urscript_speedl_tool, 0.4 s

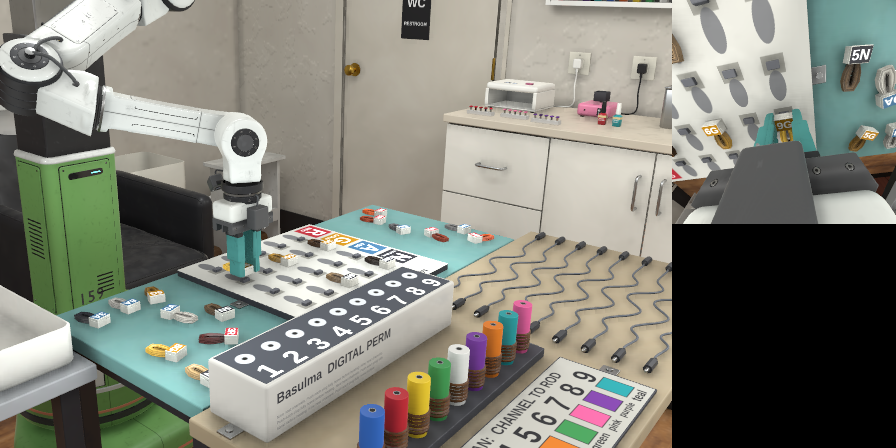R -150 453 1137, 1 100 0, -64 0 -77, 24. Base. Camera 494, 1 31 95, 100 -2 0

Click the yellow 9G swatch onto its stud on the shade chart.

speedl(in_tool([-0.001, -0.002, 0.003, 0.00, 0.00, 0.00]), a=5)
rq_move(255)
set_base([0.000, 0.000, 0.000])
